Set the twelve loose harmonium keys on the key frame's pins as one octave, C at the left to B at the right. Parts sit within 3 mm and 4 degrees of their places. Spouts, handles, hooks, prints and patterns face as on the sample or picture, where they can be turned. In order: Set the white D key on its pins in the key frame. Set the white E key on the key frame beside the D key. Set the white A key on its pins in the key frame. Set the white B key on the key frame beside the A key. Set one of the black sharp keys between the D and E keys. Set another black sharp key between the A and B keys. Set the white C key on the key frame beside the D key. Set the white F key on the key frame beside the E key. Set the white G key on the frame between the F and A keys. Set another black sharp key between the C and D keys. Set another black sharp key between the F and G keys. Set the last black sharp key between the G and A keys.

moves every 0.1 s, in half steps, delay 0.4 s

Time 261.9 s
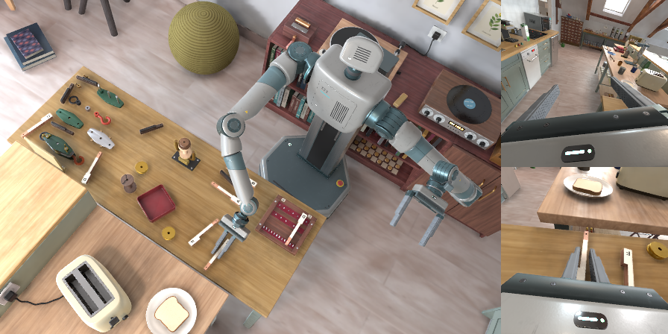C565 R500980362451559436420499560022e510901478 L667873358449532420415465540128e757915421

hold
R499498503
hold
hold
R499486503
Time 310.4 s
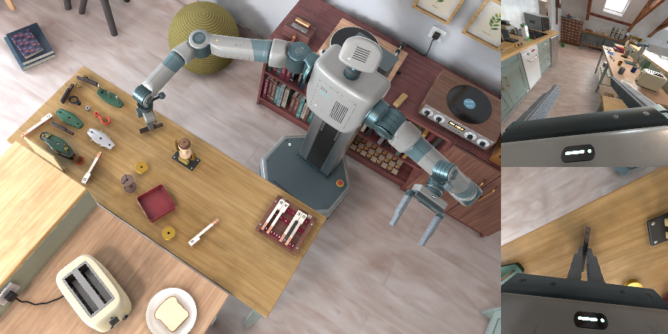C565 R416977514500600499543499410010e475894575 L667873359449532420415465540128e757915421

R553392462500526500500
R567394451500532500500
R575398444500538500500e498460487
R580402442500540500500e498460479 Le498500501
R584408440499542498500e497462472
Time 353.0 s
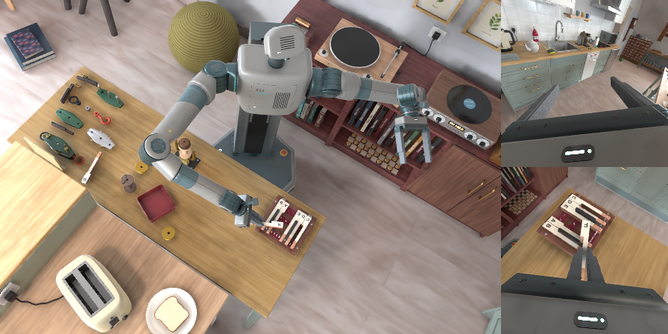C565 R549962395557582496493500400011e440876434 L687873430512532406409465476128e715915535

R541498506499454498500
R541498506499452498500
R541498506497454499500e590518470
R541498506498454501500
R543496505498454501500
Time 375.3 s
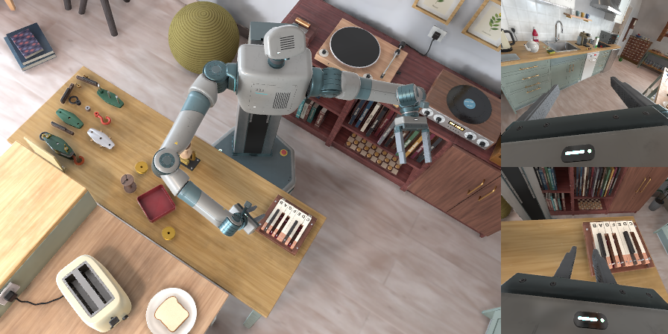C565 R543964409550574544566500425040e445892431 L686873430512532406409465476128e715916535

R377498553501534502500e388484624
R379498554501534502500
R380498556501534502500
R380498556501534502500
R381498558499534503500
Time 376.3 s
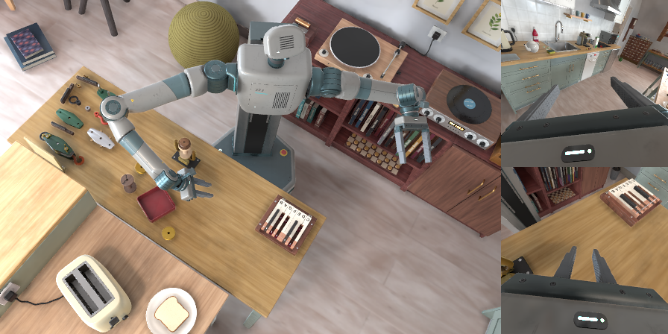C565 R489964431564576512518500402040e393888486 L686873430512532406409465476128e715916535

R387500564501534502500e497504658
R385498565501534502500e506506654
R387498564501534502500e515510649
R388498566501536502500e524508640
R388500567501536502500e531508632
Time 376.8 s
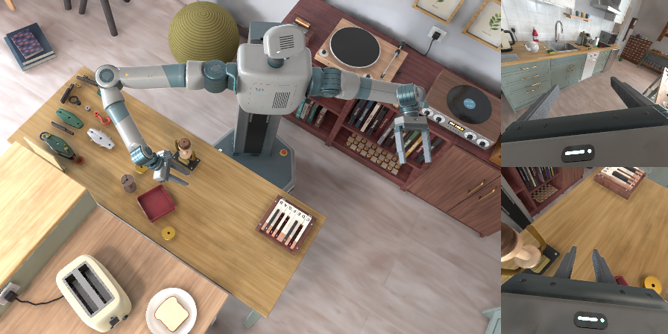C565 R463964444564577494491500400040e385889522 L686873430512532406409465476128e715915535

R388500567501534502500
R388498567501534502500
R389498569502534504500
R390500571502536504500e544502596
R393500572501534502500
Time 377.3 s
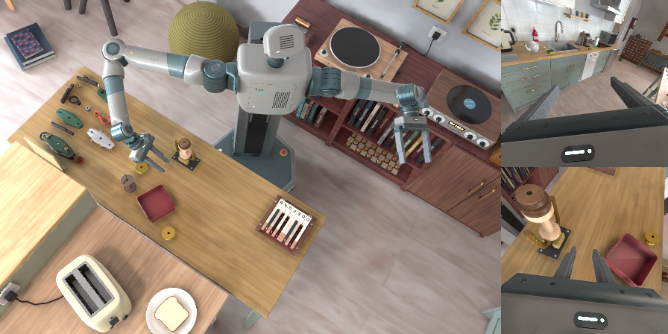C565 R438964459559577478465500406040e389890555 L686873430512532406409465476128e715915535

R391500573501534502500
R391498573501536502500
R391500573503536501500e541502564
R394500574503536501500
R395500575503534501500
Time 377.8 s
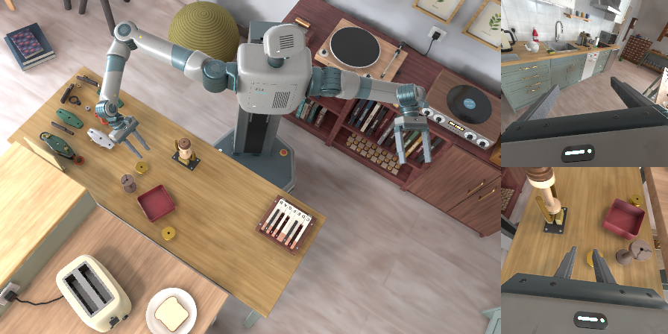C565 R413964474550578463441500419040e398890579 L686873430512532406409465476128e715915535

R395498575502534504500
R396498577502534504500
R396500577501536502500
R396500579503536501500e522502525
R396500579503536501500e516506519
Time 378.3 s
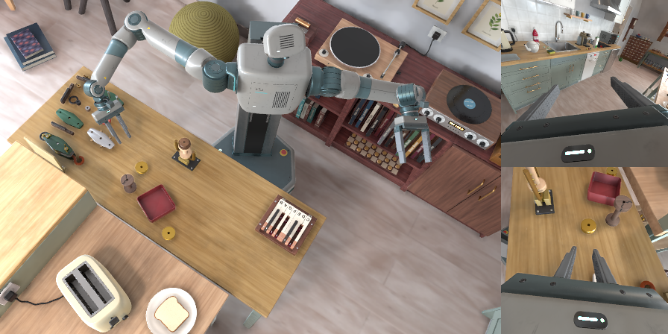C565 R390964490539579452422500438040e407891592 L686873430512532406409465476128e715915535

R397500581503536501500e515508517
R397500581501536502500
R398498583502534504500
R398498583504534503500
R399500584503536501500
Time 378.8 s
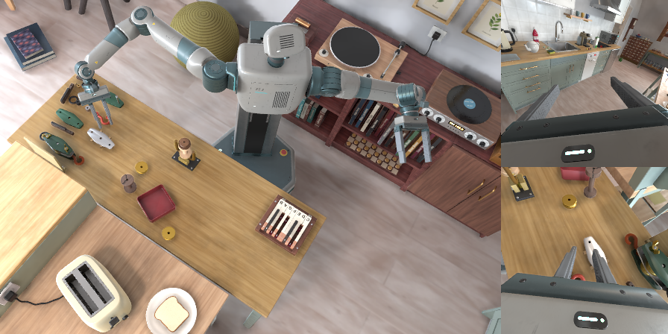C565 R366964508524580445408501461040e412891599 L686873431512532406409465476128e715915535

R399500584503536501500
R400500586503536501500
R402498585503536501500
R402500585503536501500
R406500585503534501500
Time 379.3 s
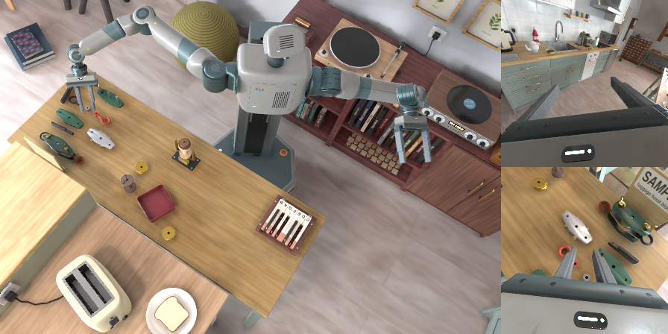C565 R344964526508580441401500486040e413892600 L686873431512532406409465476128e715915535

R411500581504532503500
R425504569504528503500
R442508554503522501500
R463516534503514501500
R481518516
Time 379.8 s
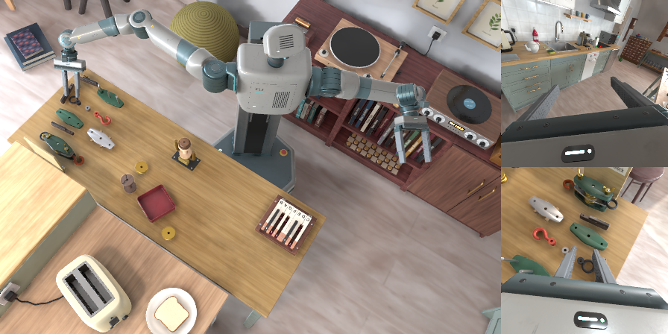C565 R322964546493581442401501513040e409893595 L686873431512532406409465476128e715915535

R494518505
R498512501500502500500
R500506500
hold
hold
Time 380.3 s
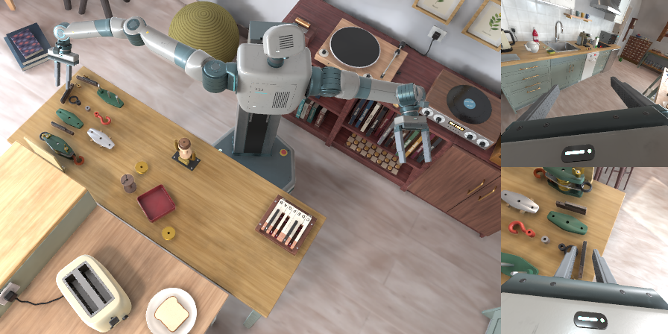C565 R310966557484582445404500528040e404896588 L686873431512532406409465476128e715915535

hold
hold
R502498499
R504498498
R505498497
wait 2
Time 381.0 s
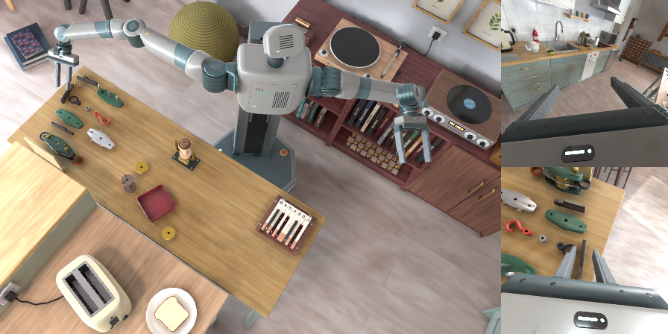C565 R310968557484582445404500529040e404898587 L686873431512532406409465476128e715915535

hold
R502514499501500502490
R502528499
R502540499
R500540500
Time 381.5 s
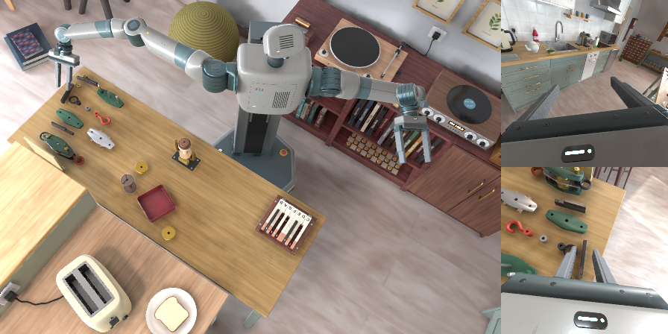C565 R311968557484582445404500529040e405897588 L686873431512532406409465476128e715915535

R500532500
R499522498
R502512499
hold
hold
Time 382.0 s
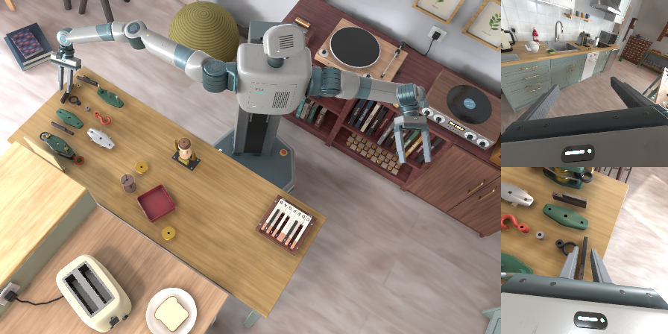C565 R311975557483582445404500529030e405901587 L686873431512532406409465476128e715915535

R500498500500500500492
hold
hold
hold
R502498499500500500478
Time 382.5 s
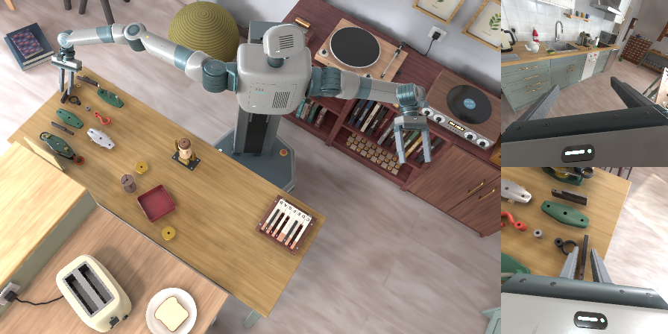C565 R311978557483582445404500529030e404903586 L686873431512532406409465476128e715915535

hold
hold
hold
hold
hold
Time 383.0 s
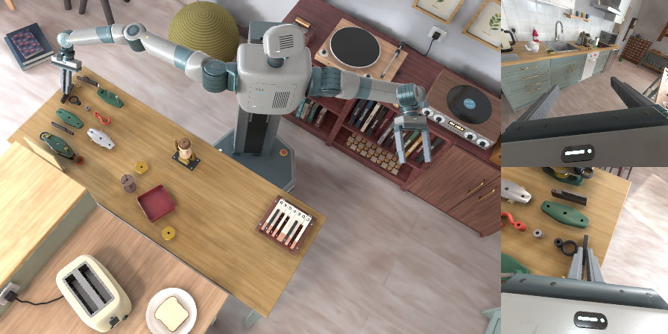C565 R310978556483582445404500529010e404903586 L686873431512532406409465476128e715915535

R502486499
R504472498
R511446490500496500500
R525428478500492500500
R546422459500484500500
R567432442500478500500
R585452424499472498500
R595474414497468499500e533478539
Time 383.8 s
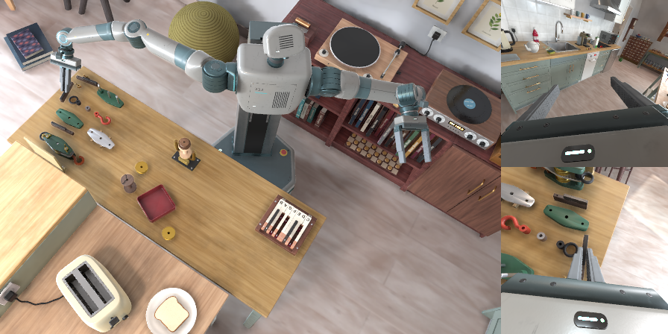C565 R311972556484582445404500528010e405900588 L686873431513532406409465476128e715915535

R603490410497466499500e524490530
R604498409497466499500e522498525
R603498412499466498500
R603500412499464498500
R604498414499464498500
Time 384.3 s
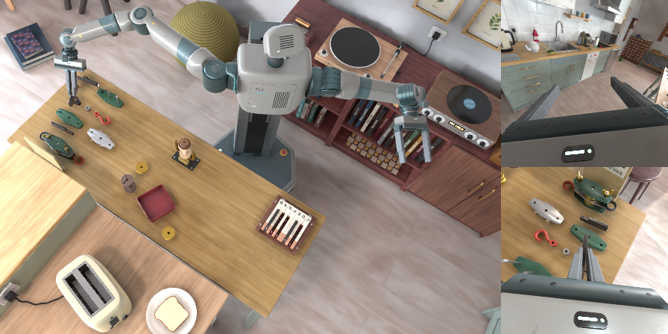C565 R330961539495582443400499507010e413889599 L686873431513532406409465476128e715915535

R606500413499464498500
R607500415499466498500
R605500416499466498500
R606498417499466498500
R606498417500466500500e482502482
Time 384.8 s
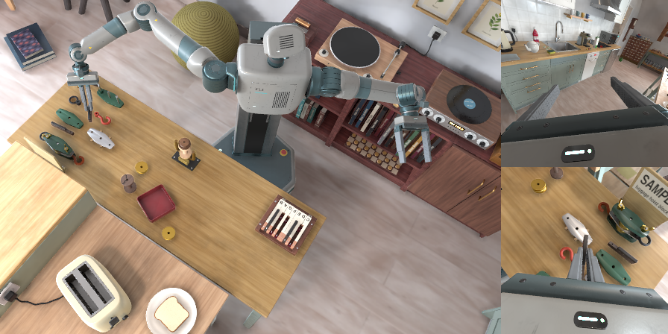C565 R350961522509582444401499484010e415887602 L686873431513532406409465476128e715915535

R607498419500466500500e479502477
R607498419499466498500
R608500421499466498500
R609500423499466498500
R610498425500466500500
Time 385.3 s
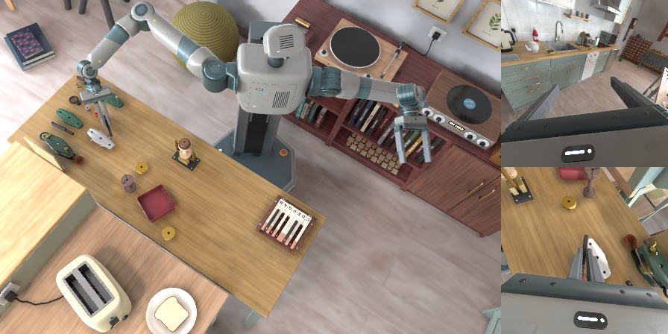C565 R373961503523582448409500459010e413885599 L686873430512532406409465476128e715915535

R610498425499466498500e460502444
R610498425499466498500e459502440
R611498426499466498500e457504432
R611498426498466501500e455504420
R612498428498466501500e455506415
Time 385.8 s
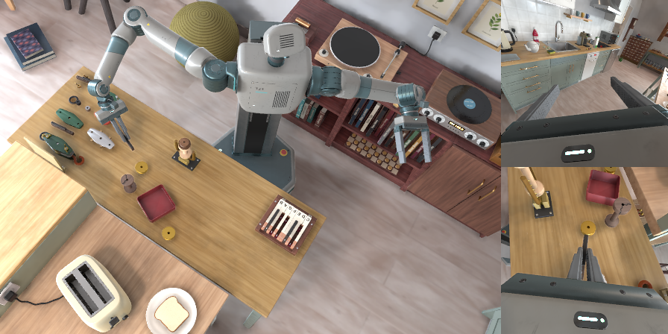C565 R397961485536582456423500437010e406883591 L686873430512532406409465476128e715915536

R612498428500466500500e454506404
R612498430499466498500e455506393
R613500432499466498500e458508382
R614498433499468498500e464510375
R614498433500468500500e468510366
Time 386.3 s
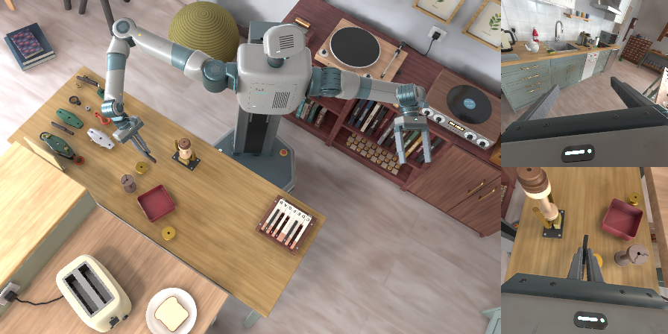C565 R422961469546582466442499419010e396884575 L686873430513532406409465476128e715915535

R615498435500468500500e475512358
R615498435500466500500
R616498437499466498500
R617498439497466499500
R617498439497468499500
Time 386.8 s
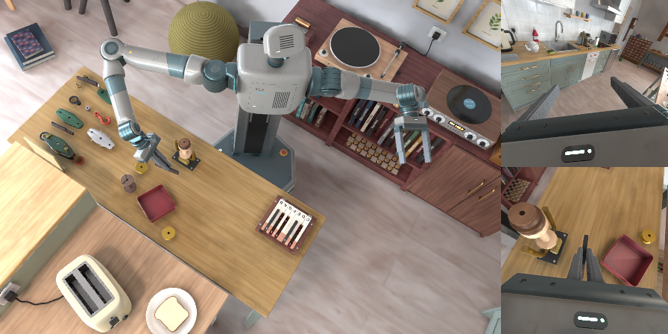C565 R446961453553582480464500407010e387886549 L686873430512532406409465476128e715915535

R618496441497468499500
R618496441500466500500e537506334
R618498441500466500500
R618498441500466500500
R619498442499468498500
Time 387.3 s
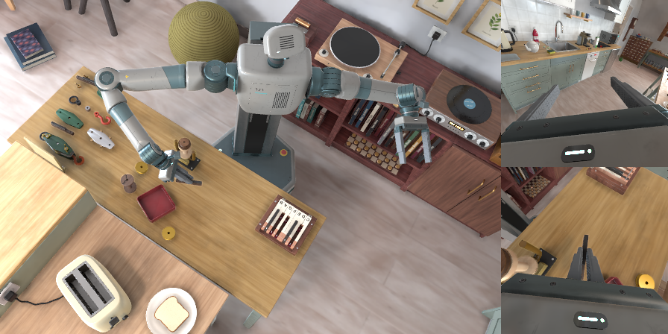C565 R472961439557582494490500401010e386888515 L686873430513532406409465476128e715915535

R620498444499468498500
R621498446497468499500
R621498446498468501500e603504363
R621498448498466501500e611506373
R621496448499466498500e618508382
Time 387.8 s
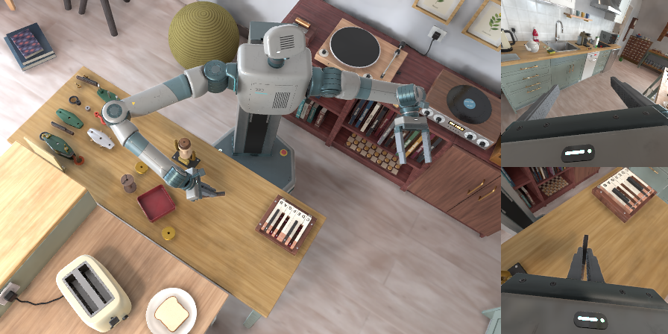C565 R498961425557582509516501401010e397890478 L686873430513532406409465476128e715915535

R622498450499466498500e625510392
R621498450499468498500e637508398
R623498451498468501500
R623498451498468501500
R624498453497468499500
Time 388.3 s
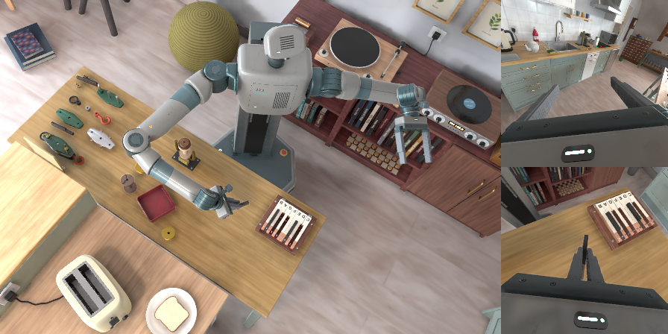C565 R525961412552582524541500409010e419892449 L687873430513532406409465476128e715915535

R622498454497468499500
R622498454497468499500
R622498454497468499500
R617500457497470499500
R609498463498472501500
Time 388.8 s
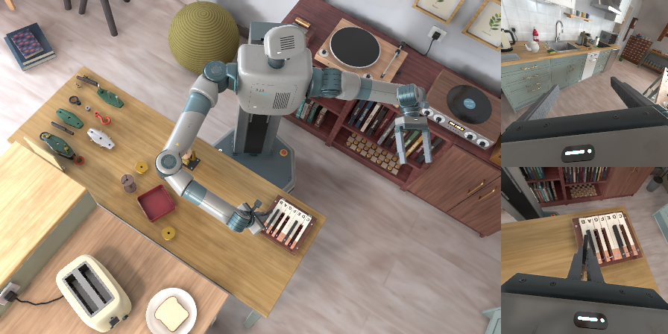C565 R555961400544582537565500424010e458895426 L687873430513532406409465476128e715915535

R594502468498476501500
R577504475498480501500
R551510486497486499500
R528514493497492499500
R507516496
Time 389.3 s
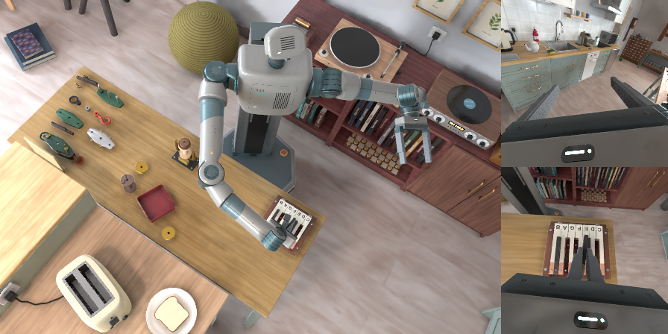C565 R579961391535582546579500439010e491897420 L687873430513532406409465476128e715915535

R497512499
hold
R497502504
hold
hold
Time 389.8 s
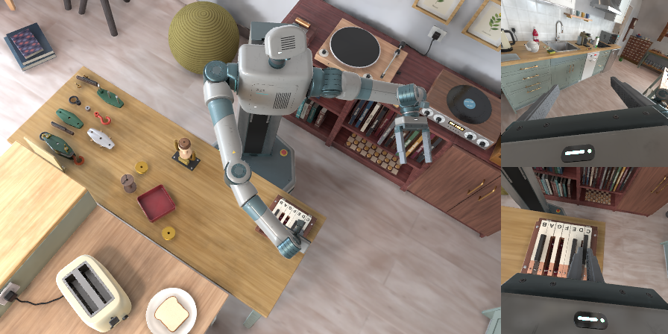C565 R589963387531582548584500446010e517898423 L687873430512532406409465476128e715915535

hold
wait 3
R495496507
R493496508
hold
hold
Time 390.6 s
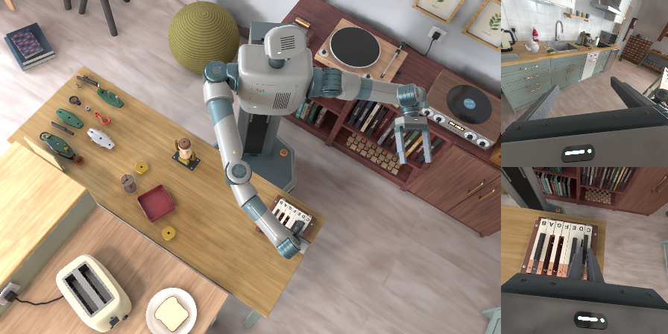C565 R588964387531582548584500446010e517899423 L687873430512532406409465476128e715915535

hold
hold
R497502504
R497506504
R497510504
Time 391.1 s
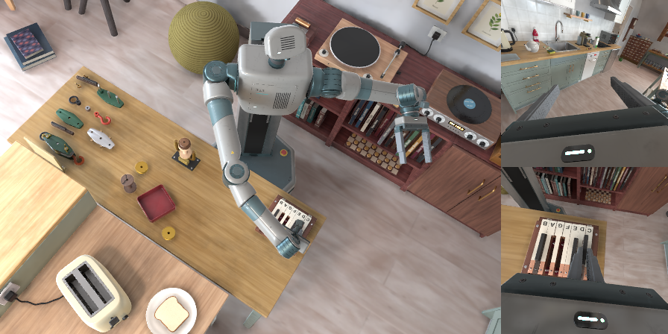C565 R588964388531582548584500446010e515899423 L687873430512532406409465476128e715915535

R499510503
R499510503
R497510504
R497510504
R497510504500500500500
R497510504
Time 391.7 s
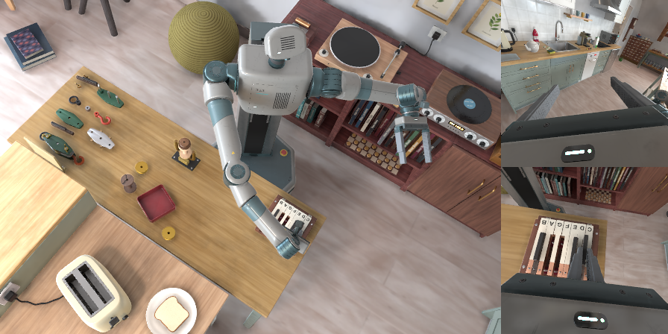C565 R588966388531582548584500446010e516900423 L687873430512532406409465476128e715915535

R497510504
R497508504
R497508504
R497510504
R497510504
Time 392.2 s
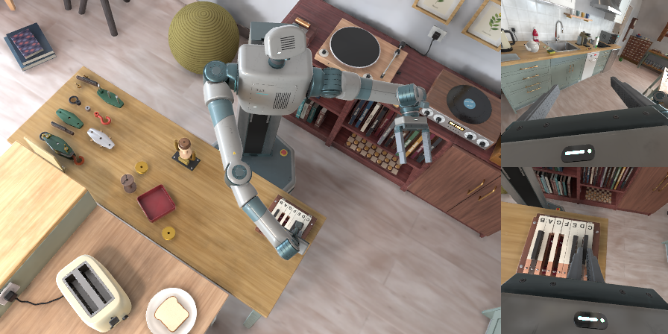C565 R588969388531582548584500446010e518901424 L687873430512532406409465476128e715915535

R497508504
hold
hold
R496500504500500500510
R497500504500500500505
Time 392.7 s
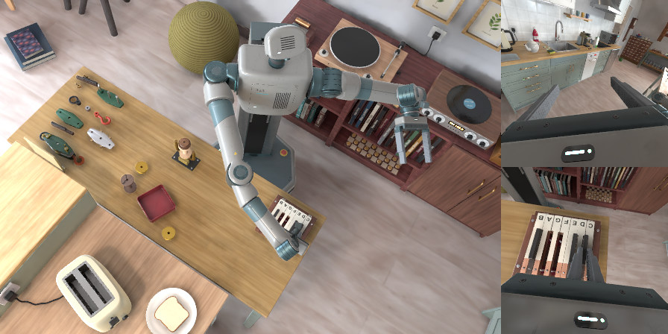C565 R588972387531582548584500446010e519903424 L687873430512532406409465476128e715915535

R498498505
R498496505
hold
R496490504
R496482504
